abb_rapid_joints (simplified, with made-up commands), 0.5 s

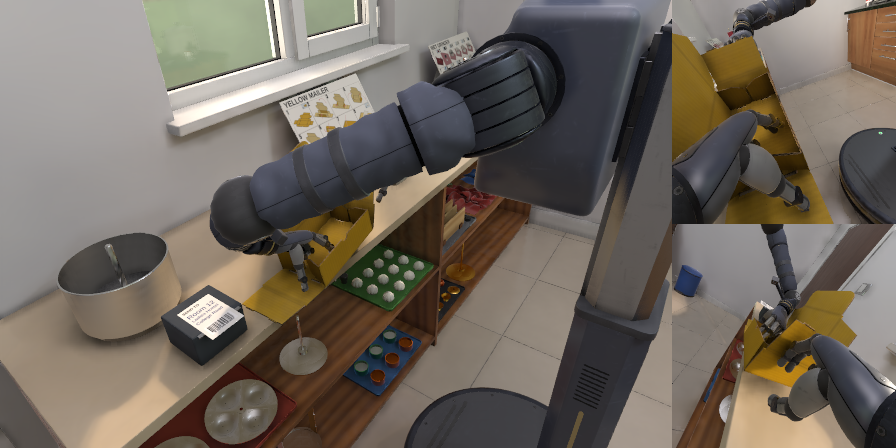R joints 21 39 -34 89 104 -58 -73, 477 -118 886, 4 46 -88, 18 87 46, 41, tips 15 19 124, 24 75 126, 7 74 125, -10 41 66, -21 39 59. L joints 64 36 -104 64 -33 59 94, 456 134 818, -36 -22 -91, -6 98 -21, 96, tips 15 12 123, 24 -106 124, 6 -106 125, -10 -40 66, -24 -38 61. Torso joints 776. Base. Camera -120 715 1433, 56 -64 -52, -78 -62 -8
T_ROB_R: MoveAbsJ [21.3,38.6,-34.3,89.1,104.5,-58.0,-72.9], v10, fine, tool0;
T_ROB_R: g_MoveTo 41.3;
T_ROB_R: Set_thumb [14.9,18.5,124.3];
T_ROB_R: Set_index [23.6,75.2,125.5];
T_ROB_R: Set_middle [6.6,74.5,125.3];
T_ROB_R: Set_ring [-9.8,40.6,65.7];
T_ROB_R: Set_little [-21.4,39.2,59.2];
T_ROB_L: MoveAbsJ [63.5,35.9,-104.1,64.4,-33.4,58.7,93.8], v10, fine, tool0;
T_ROB_L: g_MoveTo 96.0;
T_ROB_L: Set_thumb [14.8,12.2,123.0];
T_ROB_L: Set_index [23.9,-105.9,124.1];
T_ROB_L: Set_middle [6.2,-106.5,125.4];
T_ROB_L: Set_ring [-10.0,-40.1,65.7];
T_ROB_L: Set_little [-23.5,-38.4,60.7];
Set_torso [776.1];
Set_base [0.0,0.0,0.0];

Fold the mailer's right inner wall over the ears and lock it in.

T_ROB_R: MoveAbsJ [16.7,39.8,-30.7,89.1,107.5,-55.2,-74.5], v50, fine, tool0;
T_ROB_R: g_MoveTo 42.4;
T_ROB_R: Set_thumb [15.1,18.4,124.9];
T_ROB_R: Set_index [23.5,75.0,125.5];
T_ROB_R: Set_middle [7.1,75.8,124.8];
T_ROB_R: Set_ring [-9.8,40.7,65.5];
T_ROB_R: Set_little [-21.0,39.3,58.9];
T_ROB_L: MoveAbsJ [62.3,34.4,-104.4,61.4,-32.9,60.7,93.6], v30, fine, tool0;
T_ROB_L: Set_thumb [14.8,12.5,122.5];
T_ROB_L: Set_index [23.8,-105.6,124.2];
T_ROB_L: Set_middle [6.6,-106.3,124.8];
T_ROB_L: Set_ring [-10.2,-41.5,72.3];
T_ROB_L: Set_little [-24.5,-37.5,60.8];
